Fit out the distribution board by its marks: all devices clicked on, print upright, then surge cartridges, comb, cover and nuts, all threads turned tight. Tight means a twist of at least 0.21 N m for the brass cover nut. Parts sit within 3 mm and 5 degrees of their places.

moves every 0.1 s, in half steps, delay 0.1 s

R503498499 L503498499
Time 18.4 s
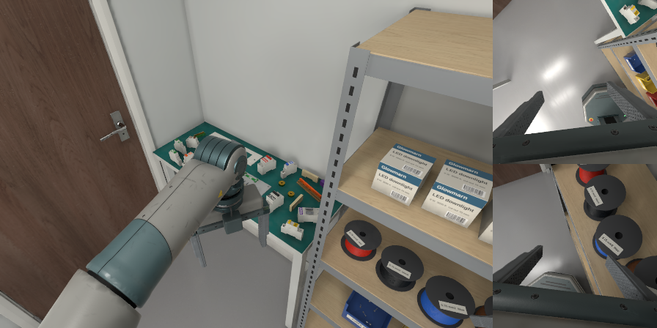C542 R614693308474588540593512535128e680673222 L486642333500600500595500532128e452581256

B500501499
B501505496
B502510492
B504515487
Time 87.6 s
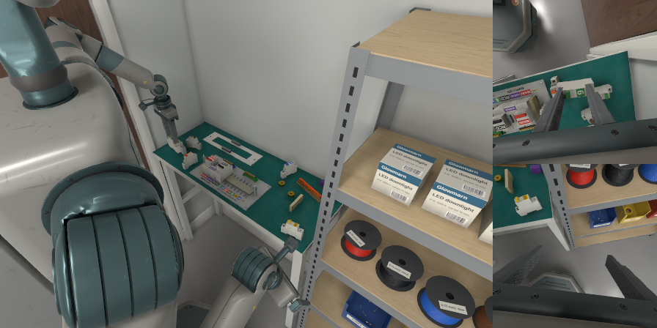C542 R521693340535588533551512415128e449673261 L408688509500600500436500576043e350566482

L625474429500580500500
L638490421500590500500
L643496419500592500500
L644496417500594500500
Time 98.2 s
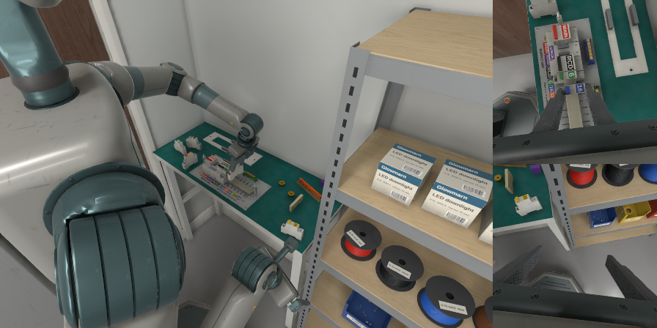C542 R521693340535588533551512415128e449673261 L477702471473593525567499574043e425608489

hold
hold
hold
hold
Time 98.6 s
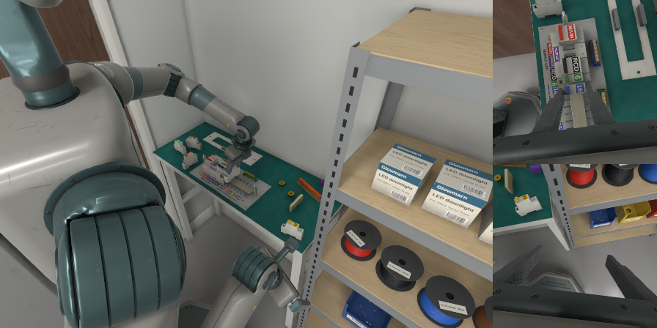C542 R521693340535588533551512415128e449673261 L476703471472593525567500574043e424608489

hold
hold
L501496496
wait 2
L496504499502498501500
L490514503
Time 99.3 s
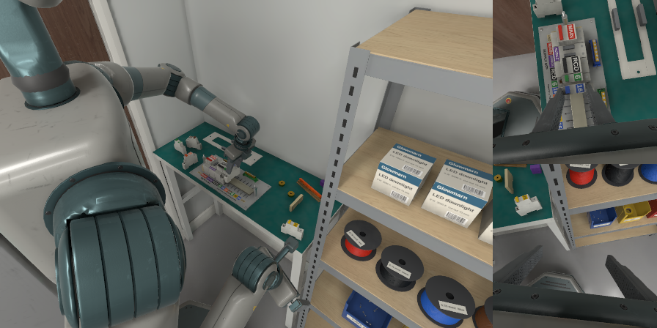C542 R521693340535588533551512415128e449673261 L476703471472593525567500574043e424608489

L490520503
L493520502
L496518499
L499518497
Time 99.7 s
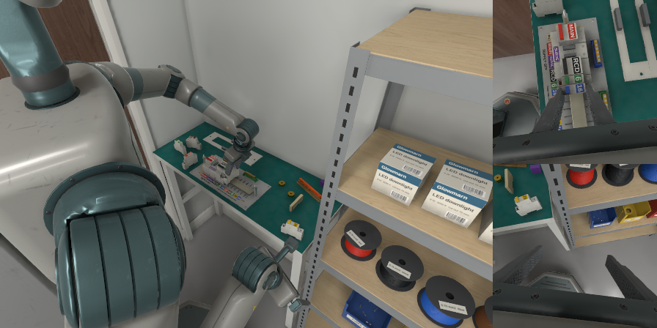C542 R521693340535588533551512415128e449673261 L475706471472592526566499575043e424609488

L499520497
L499522497
L499522497
L499526497
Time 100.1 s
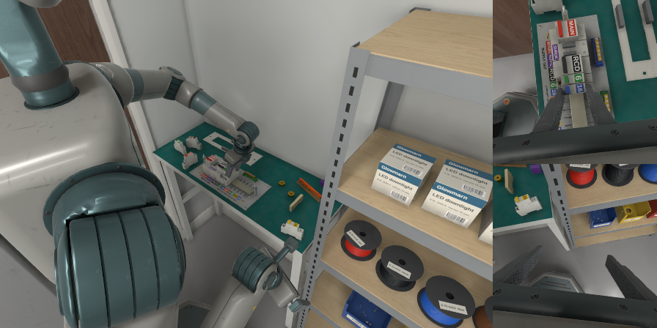C542 R521693340535588533551512415128e449673261 L475708471471592526566499575043e425611487

L499528497
L498526499496500499500
L499514497
L499504497
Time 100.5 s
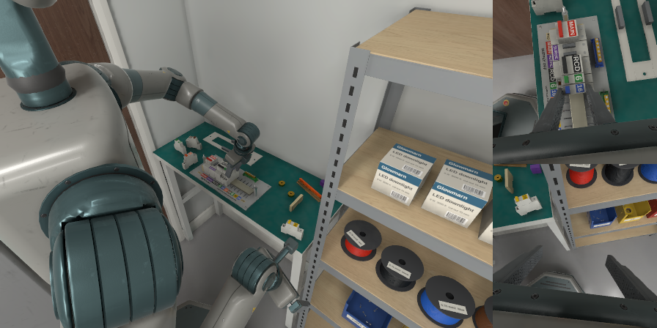C542 R521693340535588533551512415128e449673261 L475709471471592527566499575043e426611487

L499498497
L499494497
hold
hold
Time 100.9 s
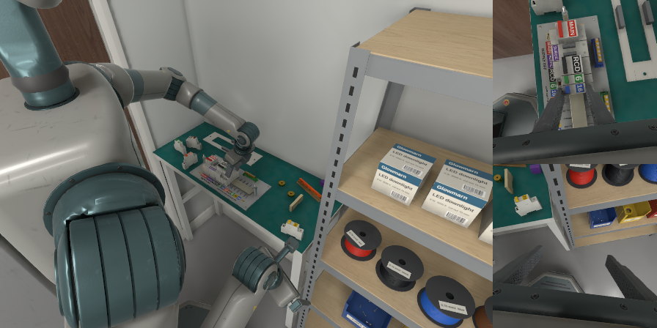C542 R521693340535588533551512415128e449673261 L475709471471592526566500575043e425611487

hold
L501494496496500499510
L501494496496500499508
hold
hold
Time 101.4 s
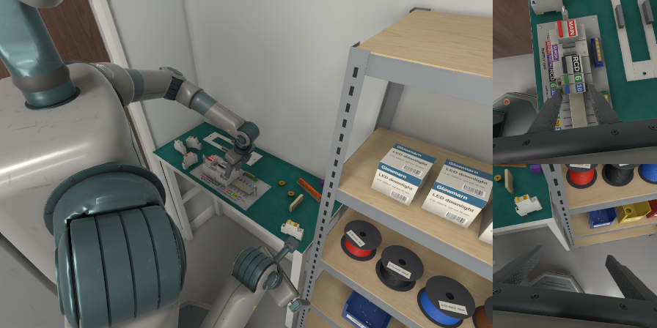C542 R521693340535588533551512415128e449673261 L475708471471592526566500575051e425611488

L499496497
L497484497
L494468500
L479442509499500497500
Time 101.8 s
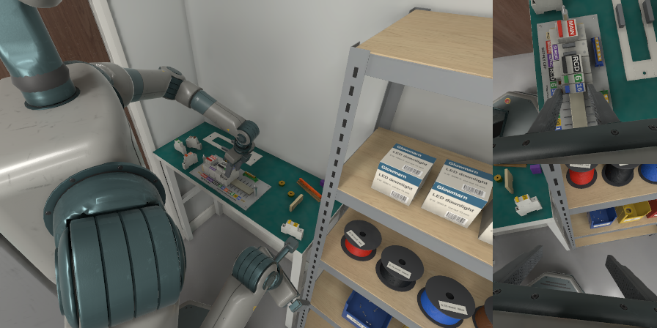C542 R521693340535588533551512415128e449673261 L475708471472593525566500575051e424610488

L457426523496500494500
L424430542490500488500
L396450562485500484500
L372472574482500480500
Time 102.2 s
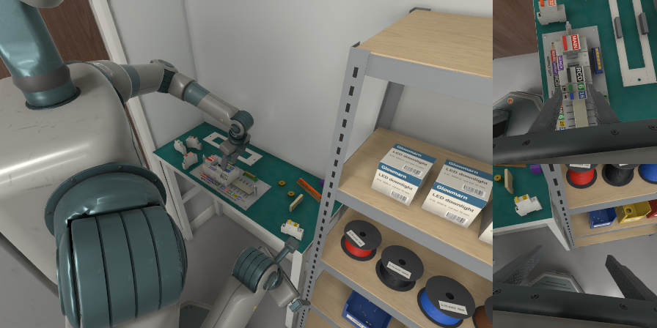C542 R521693340535588533551512415128e449673261 L468697476475594522566500575051e408601493

L359488580481500478509
L356500583481500476500
L356510583479500475500
L361520581481500478500
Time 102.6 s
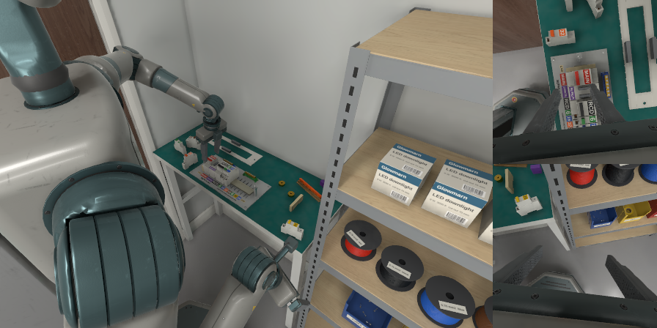C542 R521693340535588533551512415128e449673261 L449696487485598513566500575060e385591493

L371526578482500479500
L396526562487500482500
L423520546492500488500
L456512526
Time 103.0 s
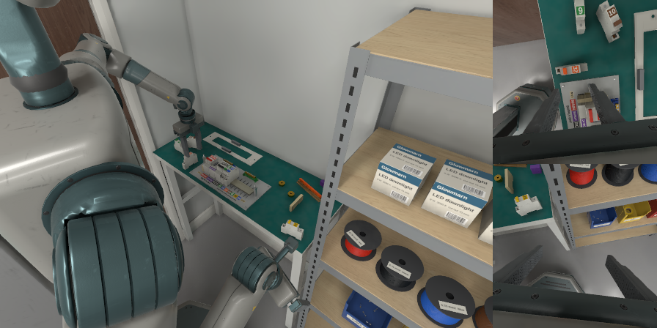C542 R521693340535588533551512415128e449673261 L429700499497600503567500575060e365580489

L481504512497500497500
L493500502
hold
hold
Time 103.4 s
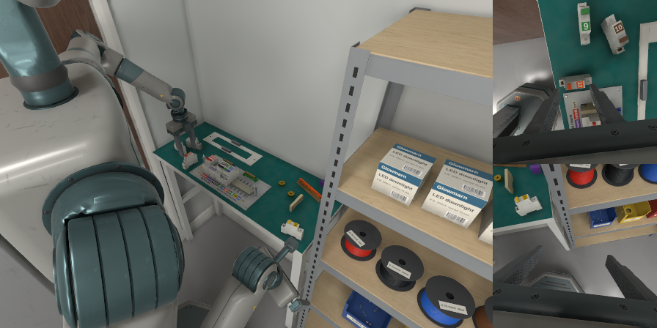C542 R521693340535588533551512415128e449673261 L423701502500600500567500575060e362577488

hold
L498514499500502500500
L499530502
L499544502
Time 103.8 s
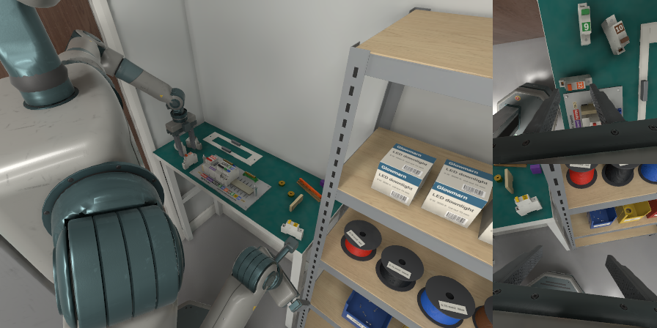C542 R521693340535588533551512415128e449673261 L423702502500600500567500574060e362577488

L500546500
L499538497
L500528496
L499514497
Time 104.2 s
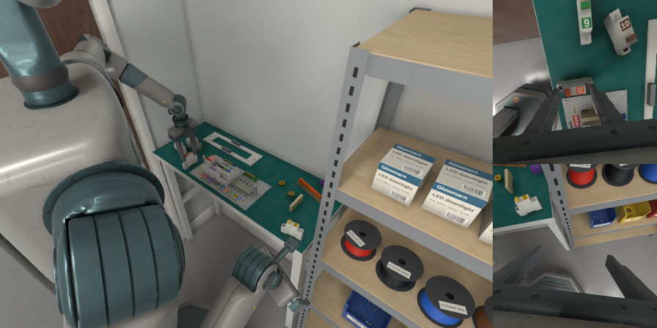C542 R521693340535588533551512415128e449673261 L423709503500600500567501574060e365581489

hold
hold
L499498497503500499471
hold
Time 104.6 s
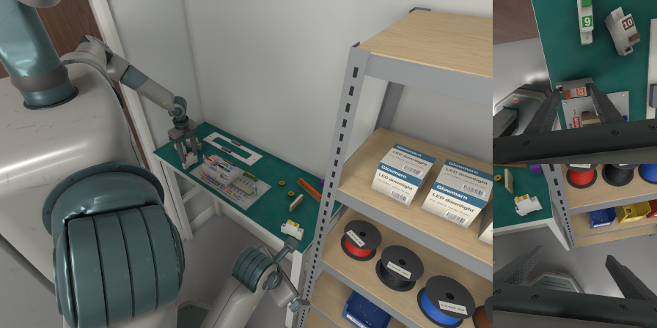C542 R521693340535588533551512415128e449673261 L423711503500600500567500574048e366582489

hold
L499498497500500500500
hold
hold
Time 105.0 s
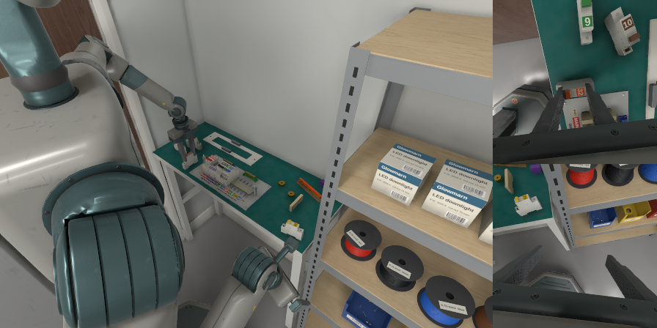C542 R521693340535588533551512415128e449673261 L423711503500600500567500574043e366582489

hold
L499484497
L501468498
L507434494
L518404485
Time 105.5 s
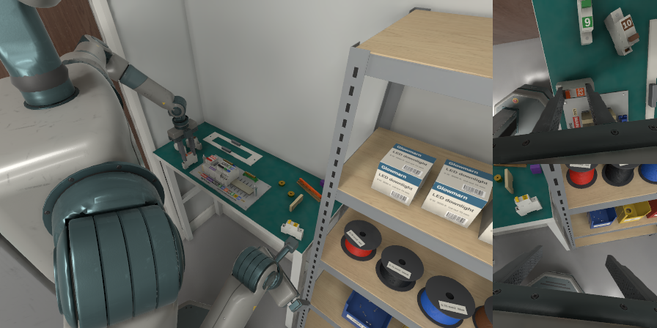C542 R521693340535588533551512415128e449673261 L423710503500600500567500574043e365582489

L544380467
L574374451
L602394431
L622420419
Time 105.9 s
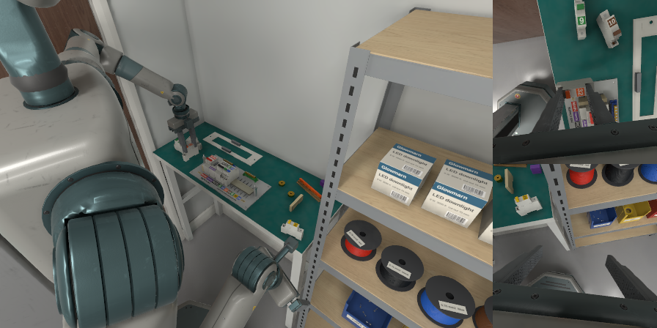C542 R521693340535588533551512415128e449673261 L430691498500600501567499574043e362576488

L636452410e585542530
L641474407e610550532
L642488406
L641496407
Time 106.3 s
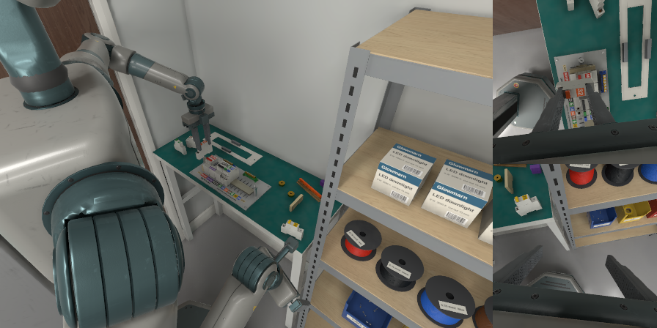C542 R521693340535588533551512415128e449673261 L452684485500600500567500574043e377583493

L633502411
L622510418
L597532434
L569556451
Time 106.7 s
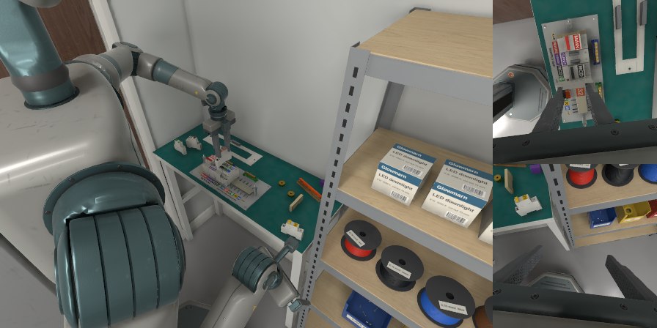C542 R521693340535588533551512415128e449673261 L470684473500600500567500574043e393591495

L538582472
L516594485
L505584493e523536489
L500562496
